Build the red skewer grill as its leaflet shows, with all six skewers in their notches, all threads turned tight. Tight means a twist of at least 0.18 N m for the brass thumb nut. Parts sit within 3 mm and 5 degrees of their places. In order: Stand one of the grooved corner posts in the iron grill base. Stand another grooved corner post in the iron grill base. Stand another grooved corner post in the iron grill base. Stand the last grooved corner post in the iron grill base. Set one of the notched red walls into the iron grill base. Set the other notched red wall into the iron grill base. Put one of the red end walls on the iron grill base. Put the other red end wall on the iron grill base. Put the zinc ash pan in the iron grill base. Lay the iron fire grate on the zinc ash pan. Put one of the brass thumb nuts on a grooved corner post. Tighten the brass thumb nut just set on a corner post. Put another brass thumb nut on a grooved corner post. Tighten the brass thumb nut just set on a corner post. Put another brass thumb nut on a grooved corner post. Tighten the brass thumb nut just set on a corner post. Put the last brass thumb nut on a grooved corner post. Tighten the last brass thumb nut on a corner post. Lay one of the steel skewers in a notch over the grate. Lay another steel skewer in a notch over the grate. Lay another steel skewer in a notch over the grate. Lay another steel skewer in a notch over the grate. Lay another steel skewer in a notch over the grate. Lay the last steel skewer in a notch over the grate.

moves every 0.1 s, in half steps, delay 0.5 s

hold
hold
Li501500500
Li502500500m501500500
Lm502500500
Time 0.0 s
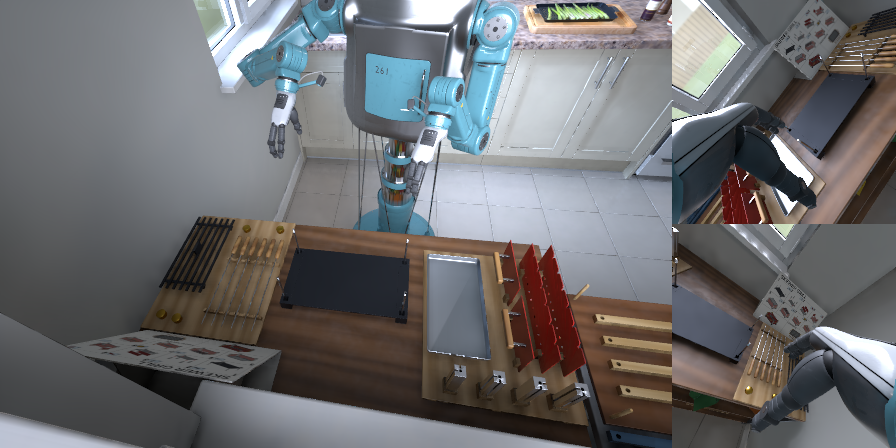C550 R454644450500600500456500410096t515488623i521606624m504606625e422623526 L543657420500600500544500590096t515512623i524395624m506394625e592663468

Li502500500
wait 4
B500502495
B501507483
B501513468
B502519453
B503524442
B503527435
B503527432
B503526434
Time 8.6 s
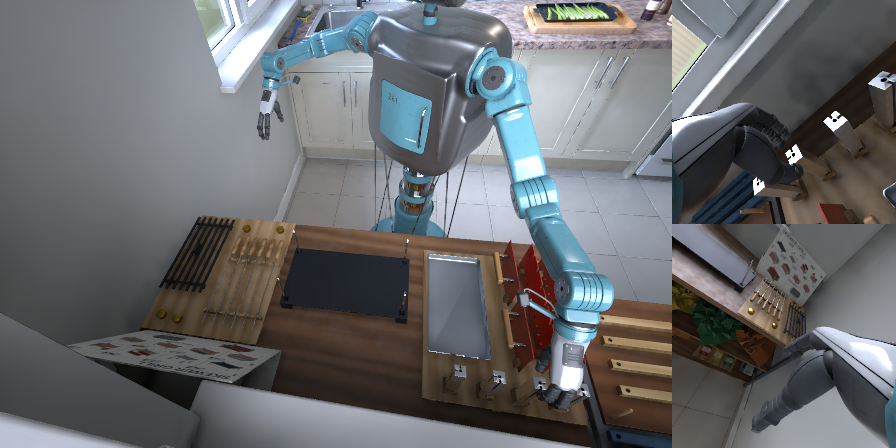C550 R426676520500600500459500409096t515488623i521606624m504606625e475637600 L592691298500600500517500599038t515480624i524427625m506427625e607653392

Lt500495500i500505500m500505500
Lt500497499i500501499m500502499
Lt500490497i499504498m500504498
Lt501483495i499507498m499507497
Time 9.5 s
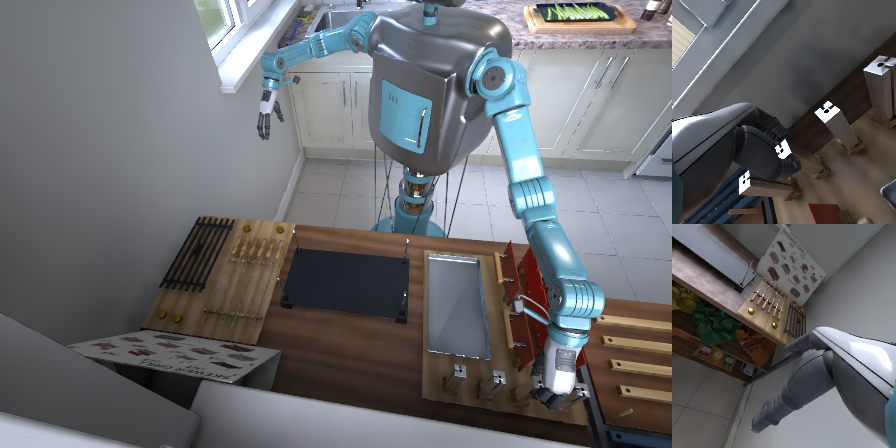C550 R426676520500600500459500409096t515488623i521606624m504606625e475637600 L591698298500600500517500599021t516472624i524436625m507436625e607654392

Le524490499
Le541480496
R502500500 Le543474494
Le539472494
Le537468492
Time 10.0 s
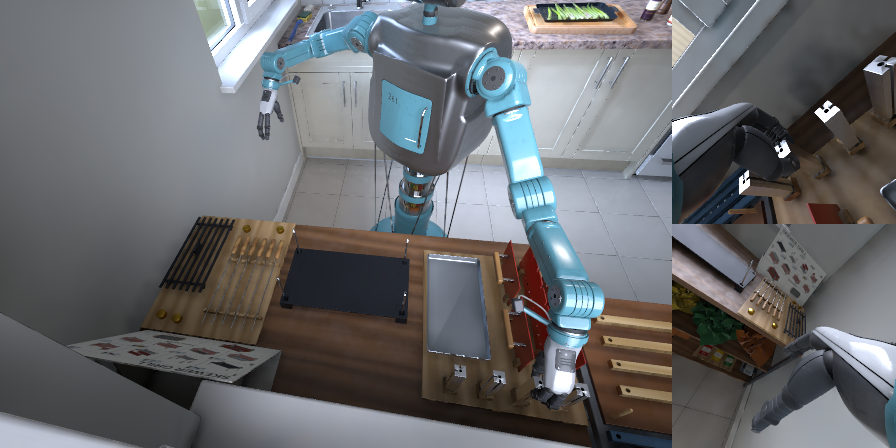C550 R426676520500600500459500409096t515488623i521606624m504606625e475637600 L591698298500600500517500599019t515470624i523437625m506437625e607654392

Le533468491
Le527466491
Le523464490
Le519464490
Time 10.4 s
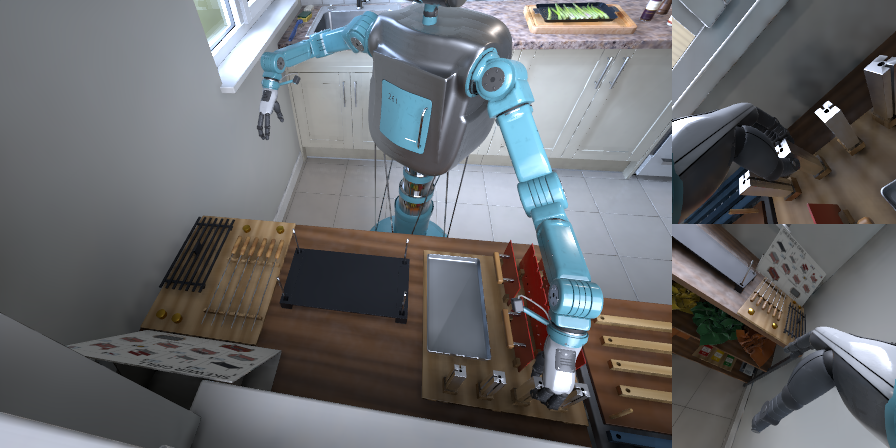C550 R426676520500600500459500409096t515488623i521606624m504606625e475637600 L591698298501600500517500599019t515471624i524437625m507437625e613651391

hold
hold
hold
L500496500
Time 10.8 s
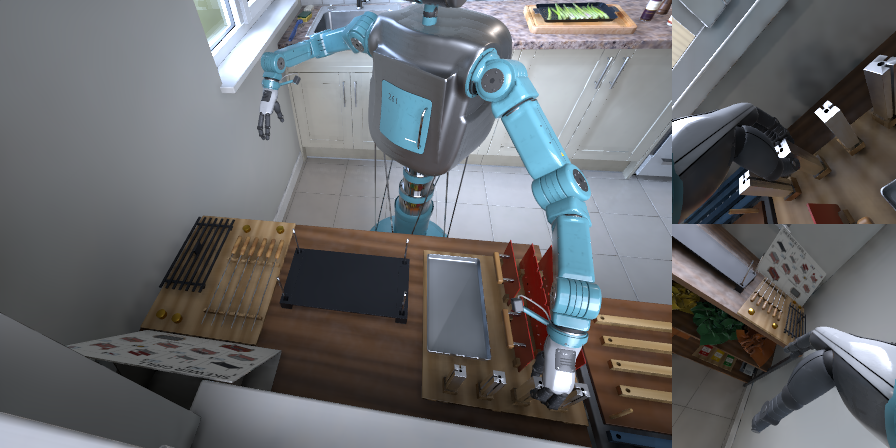C550 R426677520500600500459500409096t515488623i521606624m504606625e475637600 L591698298501600500517500599019t515471624i524437625m507437625e620644390

L500484500
L500468500
L500450500
L500432500
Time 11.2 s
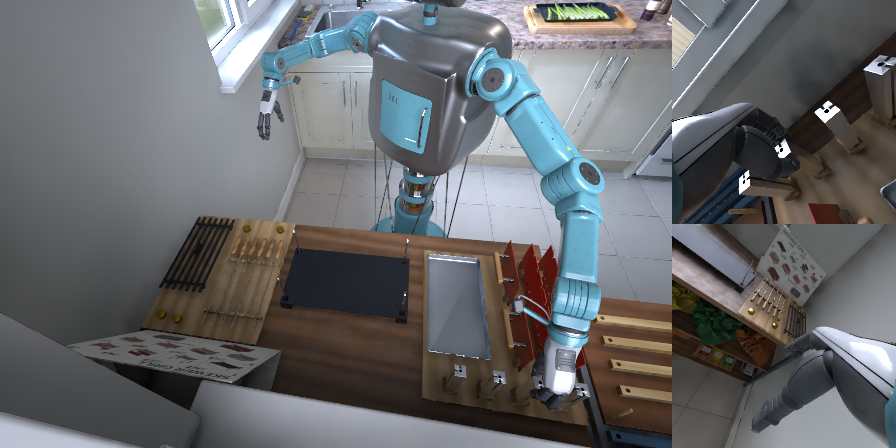C550 R426677520500600500459500409096t515488623i521606624m504606625e475637600 L591698298500600500517500599019t515471624i524437625m507437625e622639388

L500414500
L500402500
L496394502
L487394509
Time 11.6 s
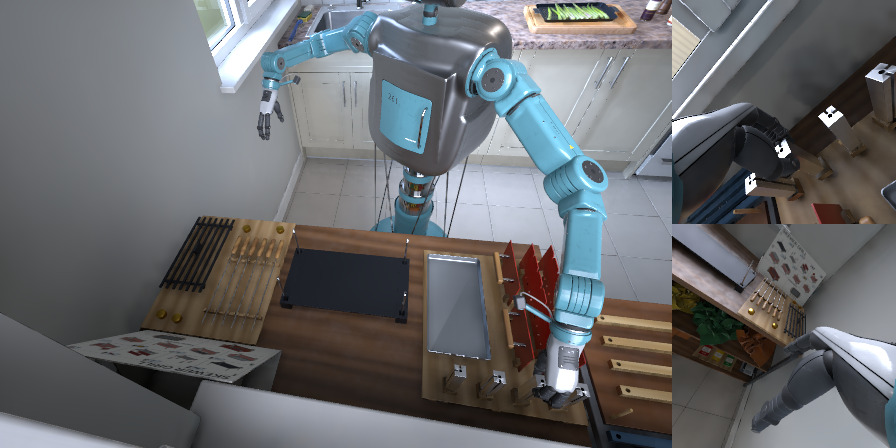C550 R426676520500600500459500409096t515488623i521606624m504606625e475637600 L591695298500600500517500599019t515471624i524437625m507437625e623638388

L463414528
L439442548e514478503
L421472560e508490503
L415490565
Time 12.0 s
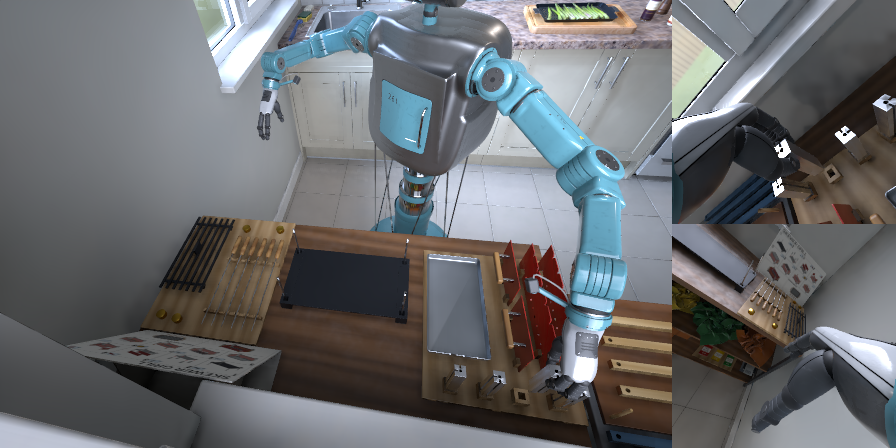C550 R426676520500600500459500409096t515488623i521606624m504606625e475637600 L592678298500600500517500599019t515471624i524437625m507437625e627631387

L412500569
L410500569
L410500569
L410500567
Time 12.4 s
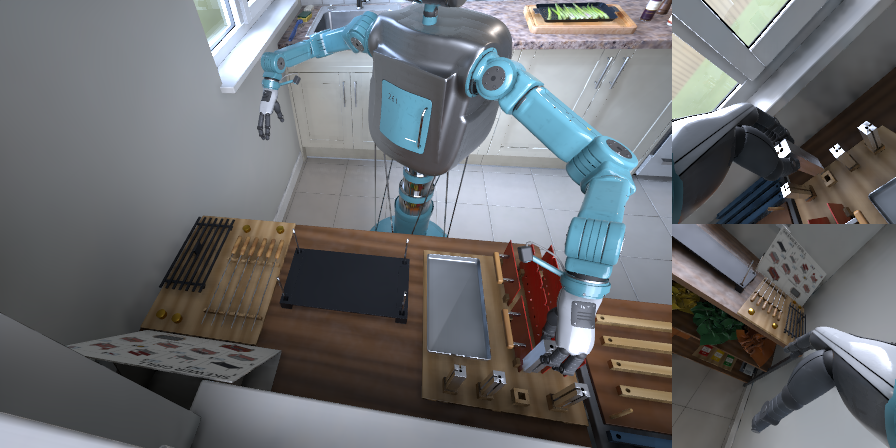C550 R426676520500600500459500409096t515488623i521606624m504606625e475637600 L582660305501600500517500599019t515470624i524437626m507437625e629625386

L410500567
L410500567
L412500567
L412500569
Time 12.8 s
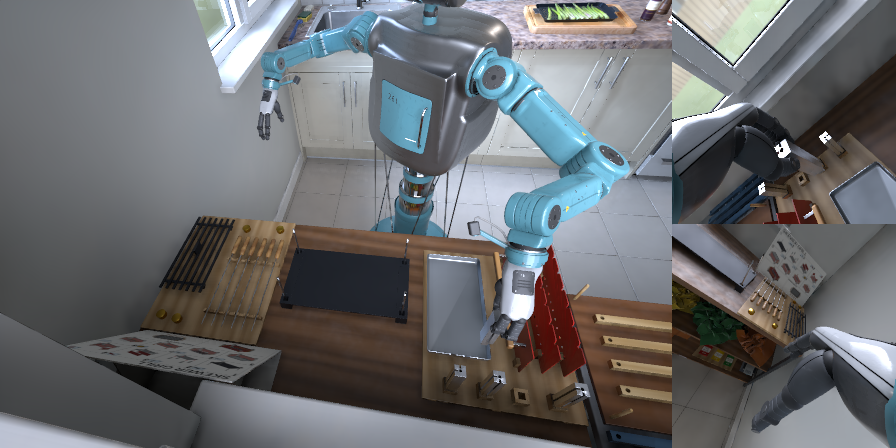C550 R426676520500600500459500409096t515488623i521606624m504606625e475637600 L564659319501600500517500599019t515470624i524437626m507437625e627628386

L412500569
L410500567
L410500567
L410500569
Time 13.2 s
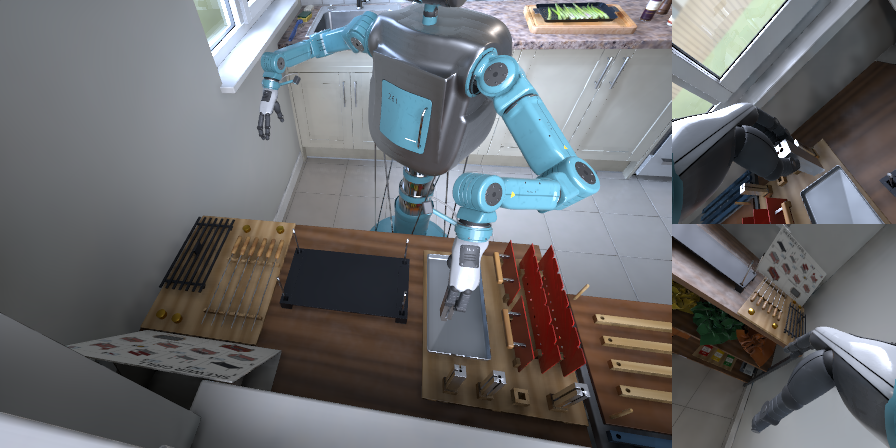C550 R426676520500600500459500409096t515488623i521606624m504606625e475637600 L545660334500600500517500599019t515470624i524437626m507437625e615635384

L412500569e413508509
L412500567e414502513
L412498567
L410498569t503482494i499509497m499509496
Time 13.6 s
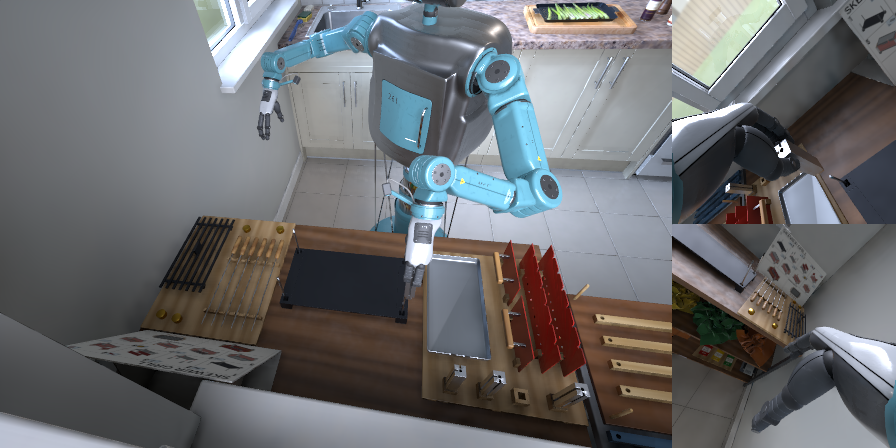C550 R426676520500600500459500409096t515488623i521606624m504606625e475637600 L527660348500600500517500599019t515470624i524437626m507437625e599641383

L410500569e417484521
L412500567e424470518
L412500567e423472526
R500500500 L412500567e419480540
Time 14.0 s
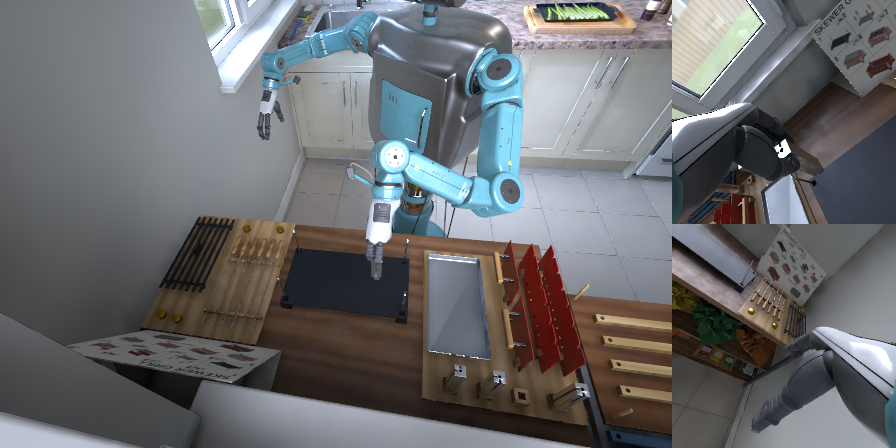C550 R426677520500600500459500409096t515488623i521606624m504606625e475637600 L510660361501600500517500599019t515470624i524437626m507437625e580643386

L412498569e421474544
L412498569e425456540
L412498569t501483495e427442543
L413498565e428446555
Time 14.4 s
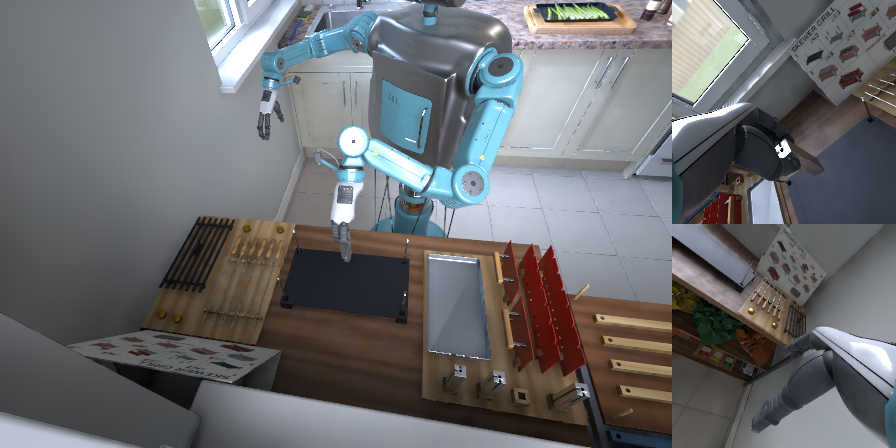C550 R426677520500600500459500409096t515488623i521606624m504606625e475637600 L492660376501600500517500599019t516470624i524437625m506437625e562640391

L419498562e435456563
L430500555e445458563
L447498541e461460548
L465498526e476470534
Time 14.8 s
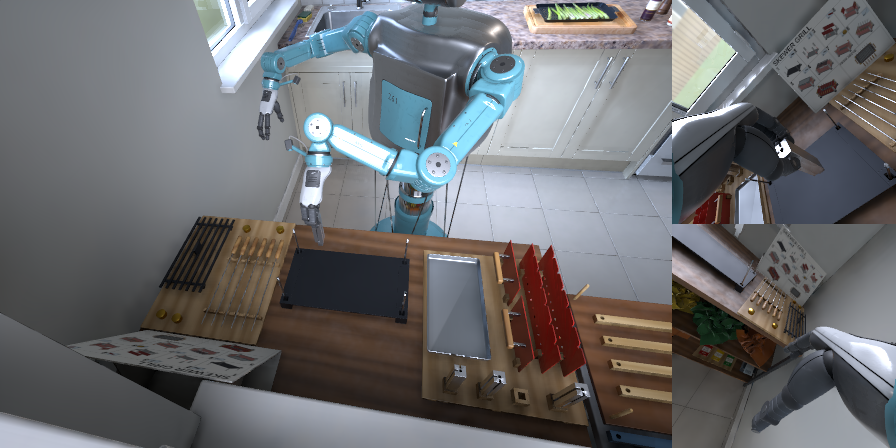C550 R426677520500600500459500409096t515488623i521606624m504606625e475637600 L471660392501600500517500599019t516470624i524437625m506437625e545634399

L483498512e488482517
hold
hold
hold
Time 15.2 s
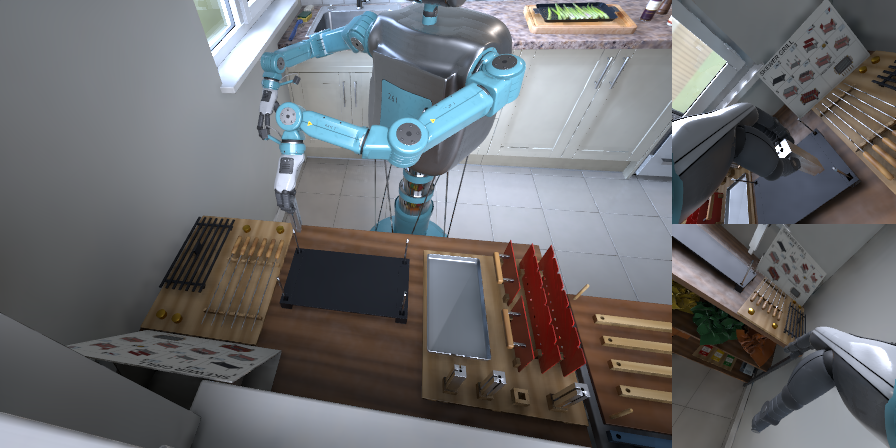C550 R426677520500600500459500409096t515488623i521606624m504606625e475637600 L456660404501600500517500599019t516471624i524437625m506437625e531623412

hold
hold
hold
L502500500
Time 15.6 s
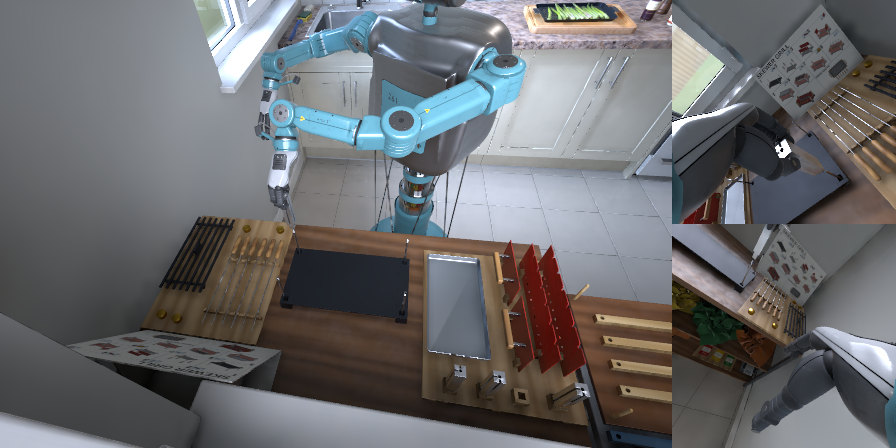C550 R426677520500600500459500409096t515488623i521606624m504606625e475637600 L451660407500600500517500599019t516471624i524437625m506437625e527619417

L502502500500502502500
L500504500e507498491
L500504502500502502500t500482495e505494490
L500502502500502502500e505494490
L502504502e505496492
L502506500502502500500e505496492
L502508500e503496494
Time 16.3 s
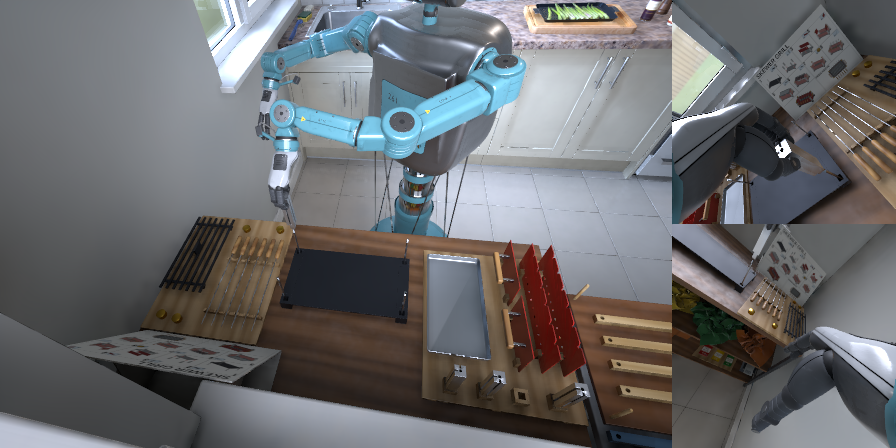C550 R426677520500600500459500409096t515488623i521606624m504606625e475637600 L452660407500600500517500599019t516471624i524437625m506437625e528619416

L500510500e502496496
L498508500e500492500
L500506500
hold
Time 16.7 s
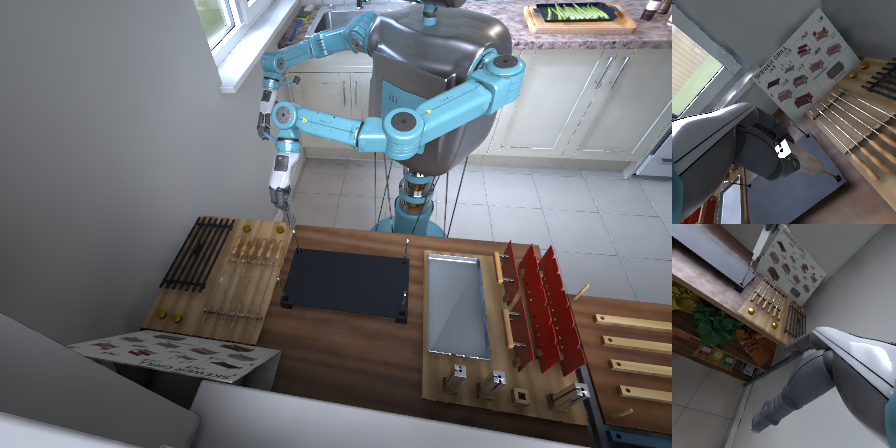C550 R426677520500600500459500409096t515488623i521606624m504606625e475637600 L452661408499600500519501598019t515471624i524437625m506437625e528618415

hold
hold
L500512500e502498498
L500526500e500500500
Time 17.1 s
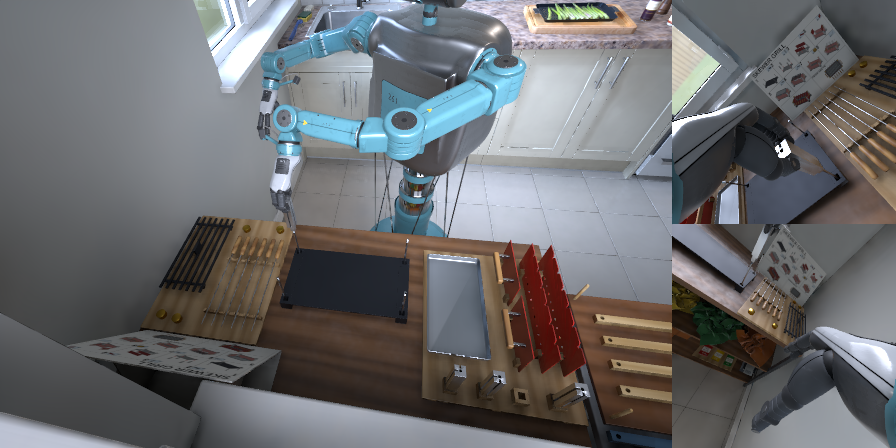C550 R426677520500600500459500409096t515488623i521606624m504606625e475637600 L452663408499600500519500598019t515471625i524437625m506437625e529617414

L500540500e500510502
L500550500e502522504
L500556500e501528506
L500554500e501526508
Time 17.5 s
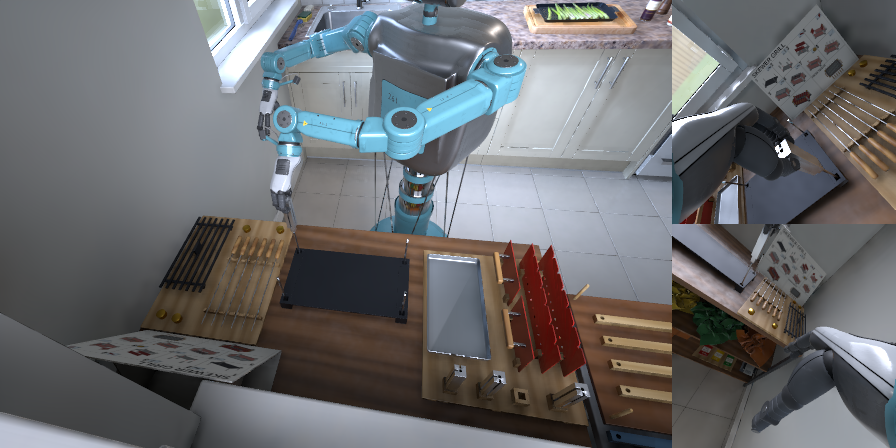C550 R426677520500600500459500409096t515488623i521606624m504606625e475637600 L452664408499600501519500598019t515471625i524437625m506437625e529617414

L500554500
L500554500
L500554500
L500550500
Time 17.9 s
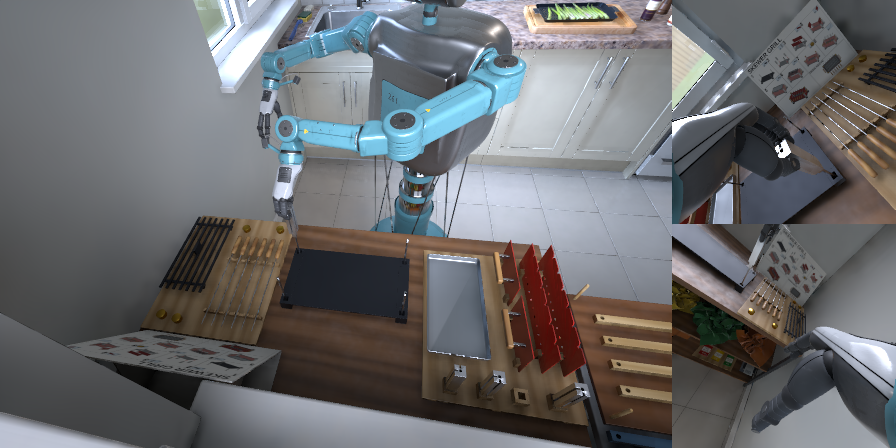C550 R426677520500600500459500409096t515488623i521606624m504606625e475637600 L452670408499600500519500598019t515471625i524437625m506437625e529619414

L500538502
L500528500
L502524500
L500526500
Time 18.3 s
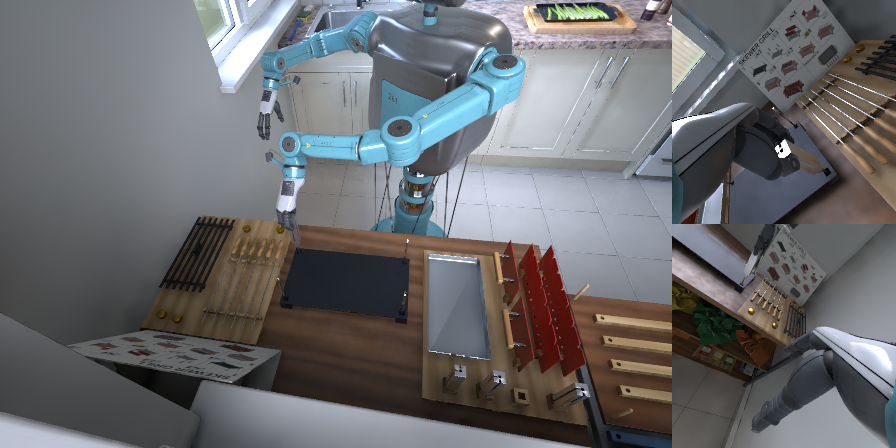C550 R426677520500600500459500409096t515488623i521606624m504606625e475637600 L452683408499600501519500598019t515471625i524437625m506437625e529625417

L500526500
L502522500
L502512500t502482494m500508497
hold
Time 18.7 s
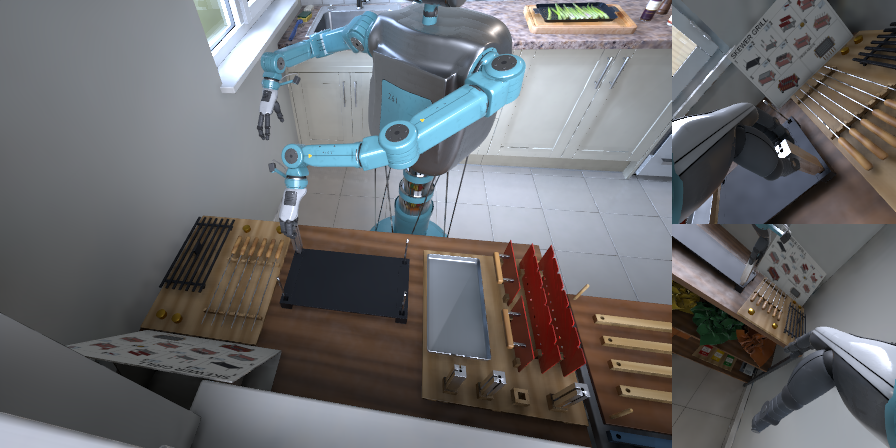C550 R426677520500600500459500409096t515488623i521606624m504606625e475637600 L452692408499600501519500598019t515471625i524437625m506437625e529630420

L500504500
hold
hold
Lt501491498i499505499m500504499
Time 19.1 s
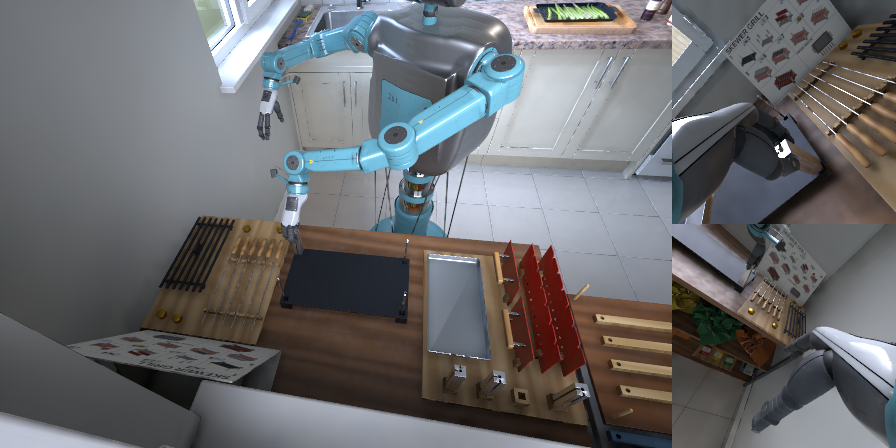C550 R426677520500600500459500409096t515488623i521606624m504606625e475637600 L452698408499600501519500598019t515471625i524437625m506437625e528632422

L502502500t500500501i500501500m500501500
Lt500501500i500499500m500499500
L500500500500500500500t500501500i500498500m500498500
L500486500t500501499i500497500m500497500
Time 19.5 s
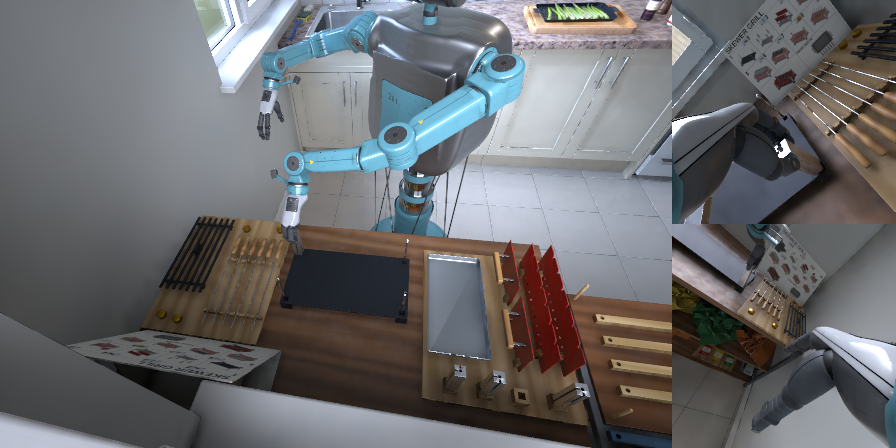C550 R426677520500600500459500409096t515488623i521606624m504606625e475637600 L452698407498600500519500598019t515471624i524437625m507437625e528633422

L500468500t500502500i500497500m500497500
L502444498t500507500i500492500m500492500
L507428493
L532442467
L557468440
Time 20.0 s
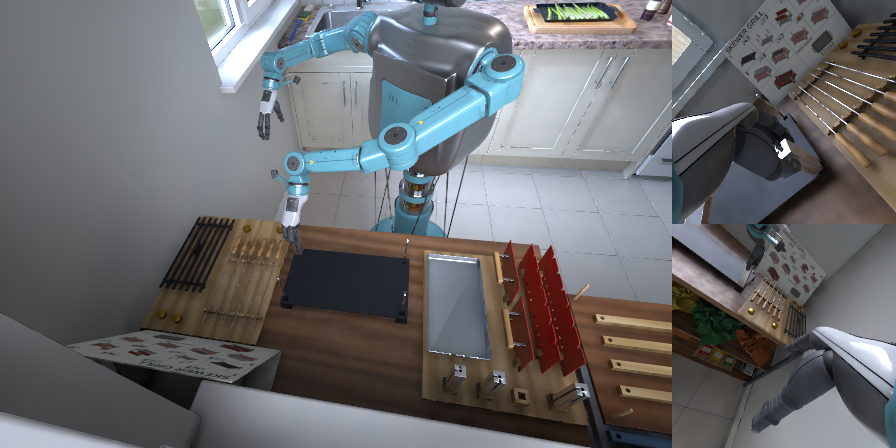C550 R426677520500600500459500409096t515488623i521606624m504606625e475637600 L452698407499600500519500598023t515473625i524435626m507435626e528633422

L573488421e568494411
L577496418e573494417
L577500420e576496428
L577502420e577498436
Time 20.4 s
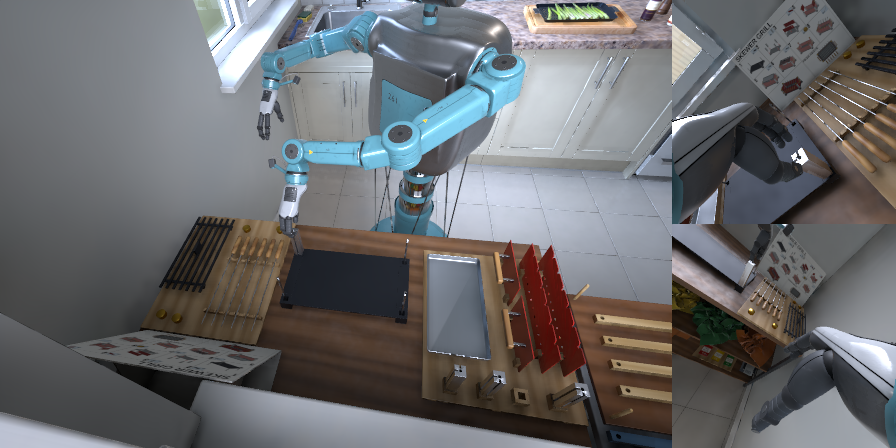C550 R426677520500600500459500409096t515488623i521606624m504606625e475637600 L453685406498600500519500598036t515479625i524427626m507427626e530628417

L577502420e578496444
L577500420500498498500e579494452
L577500420e581490458
L577500422
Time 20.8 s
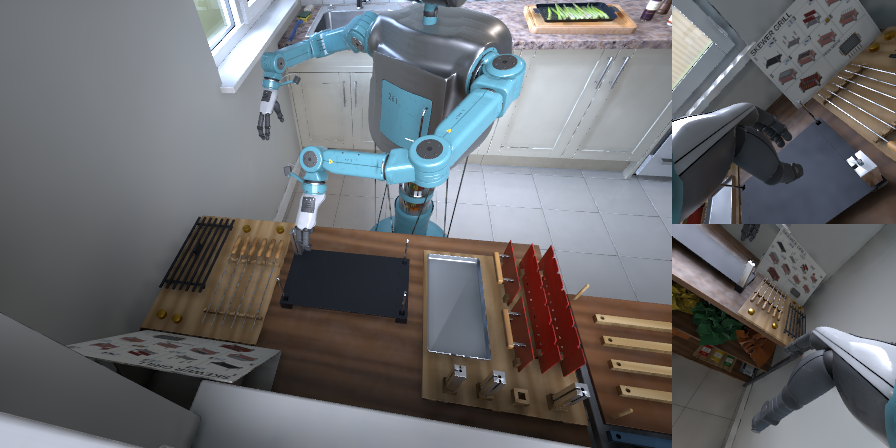C550 R426677520500600500459500409096t515488623i521606624m504606625e475637600 L468683390498600500519500598038t515480625i524427626m507426626e543626399

L579500422
L580500424
L582500426
L584500428e580486484
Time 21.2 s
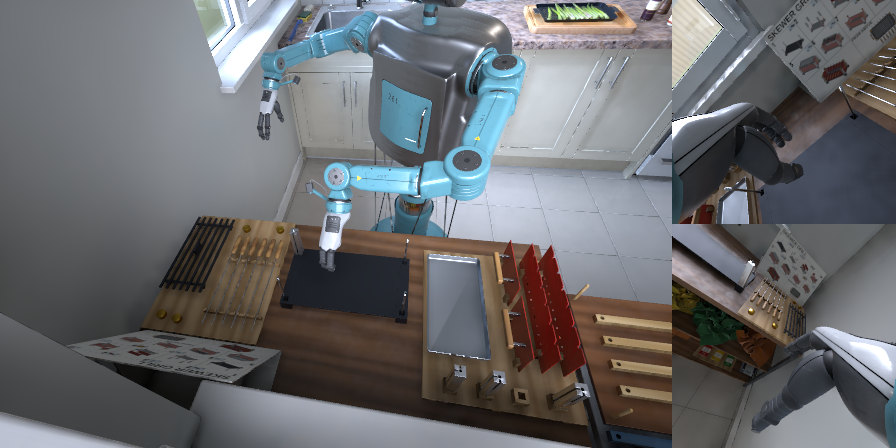C550 R426677520500600500459500409096t515488623i521606624m504606625e475637600 L484683373499600500519500598038t515480625i524427626m507426626e560626386

L586500431e577486490
L588500431e577486494
L590500433e576488500
L589500435e572488504
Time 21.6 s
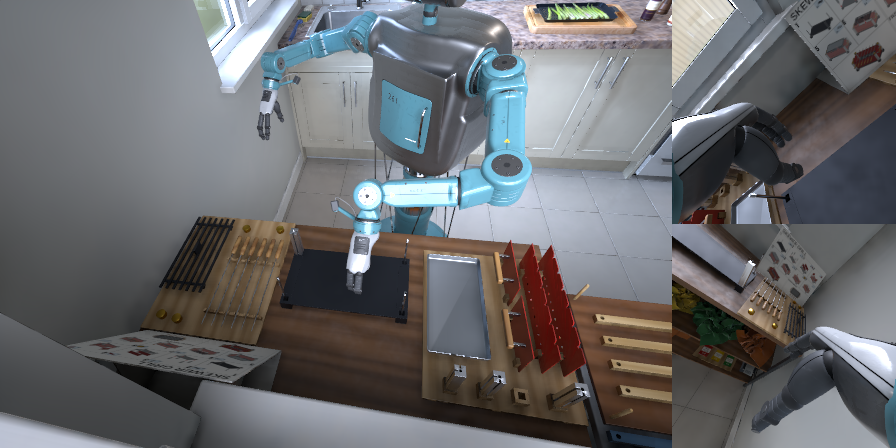C550 R426677520500600500459500409096t515488623i521606624m504606625e475637600 L499683358499600500519500598038t515480625i524427626m507426626e577624379

L591500439e566486505
L595500442
L596500444
L596500444500498498500
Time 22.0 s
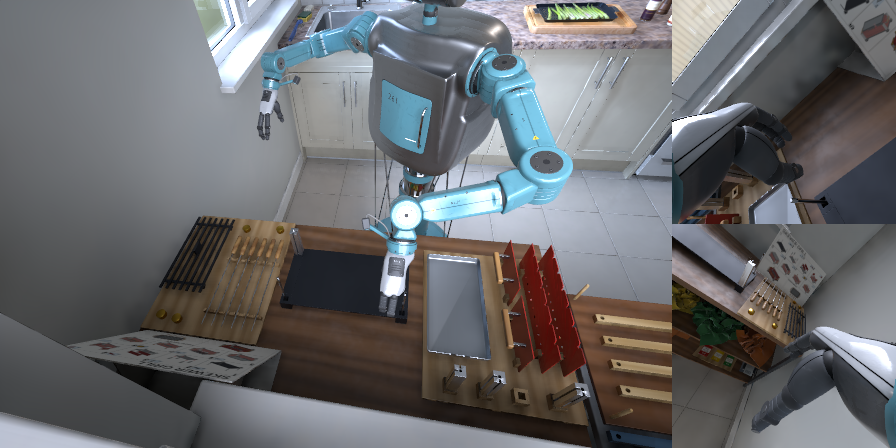C550 R426677520500600500459500409096t515488623i521606624m504606625e475637600 L519683341499600500519500598038t515480625i524427626m507426626e594622377

L598500448
L598498450
L600500452
L601500454
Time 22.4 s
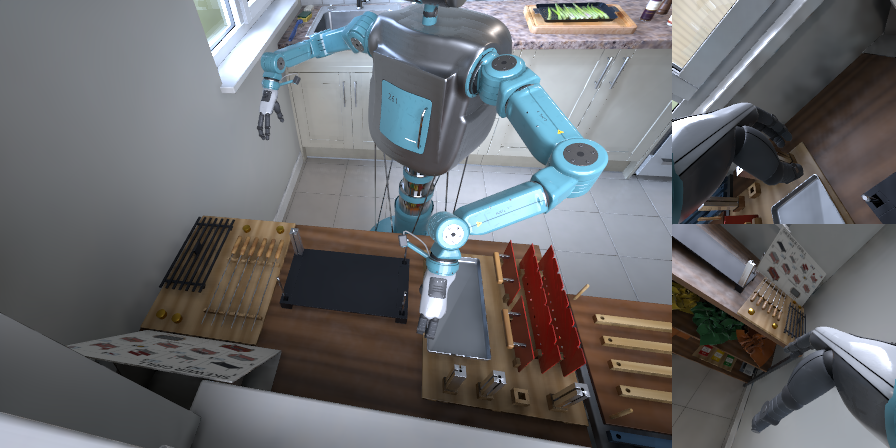C550 R426677520500600500459500409096t515488623i521606624m504606625e475637600 L538683328499600500519500598038t515480625i524427626m507426626e609619378

L601500454
L601500456
L601500456
L601500456
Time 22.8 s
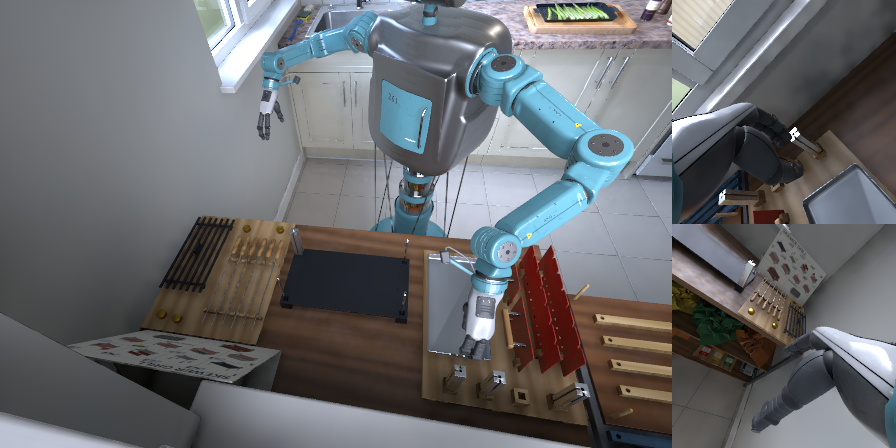C550 R426677520500600500459500409096t515488623i521606624m504606625e475637600 L559683317500600501518499598038t515480625i524427626m507426626e621617381

L603502457498498500500
L601504456
L593510460
L578516466
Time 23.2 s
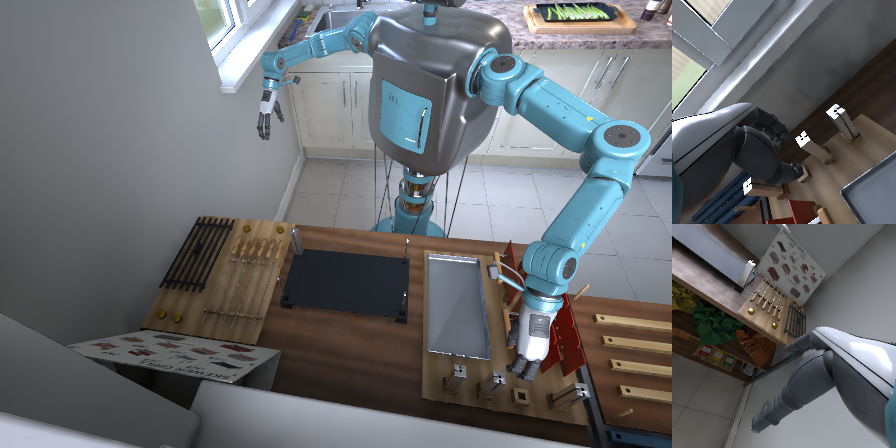C550 R426677520500600500459500409096t515488623i521606624m504606625e475637600 L580683308500600501518499598038t515480625i524427626m507426626e629615385

L551522477
L525524489500500498500
L511516495
hold
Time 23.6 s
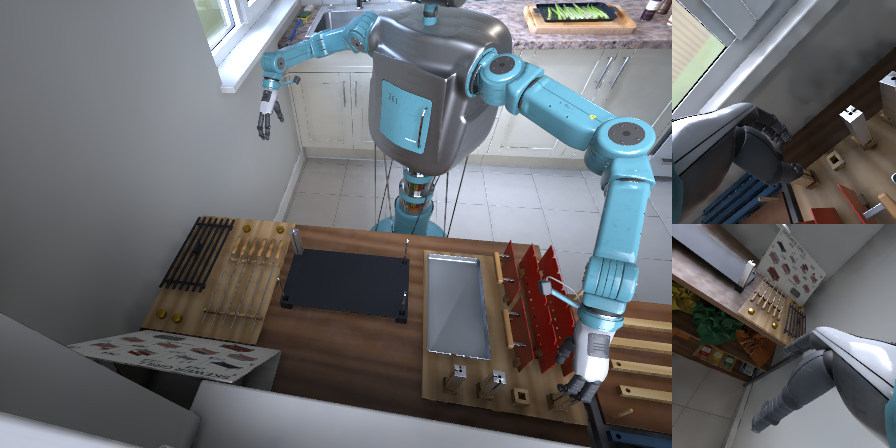C550 R426677520500600500459500409096t515488623i521606624m504606625e475637600 L602684298499600500517500599038t515480625i524427626m507426626e632614386

L500502500
hold
hold
hold
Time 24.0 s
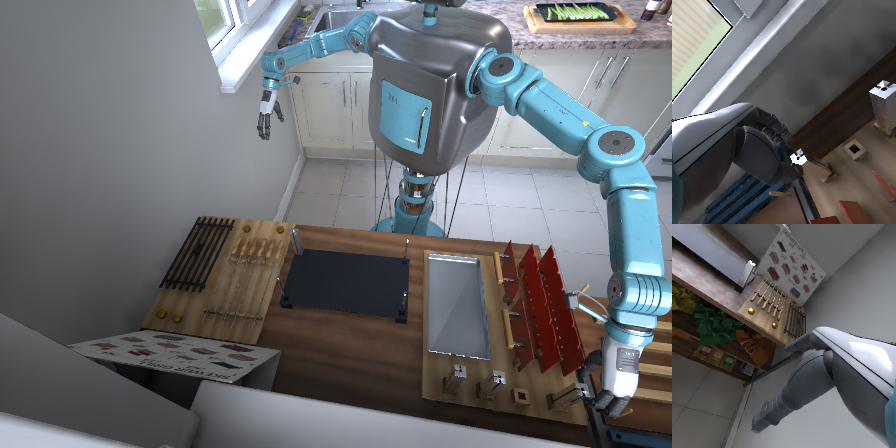C550 R426677520500600500459500409096t515488623i521606624m504606625e475637600 L611688294500600500517500599038t515480625i524427626m507426626e629617385

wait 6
Le502508502
hold
Le504516504
hold
Le503516506
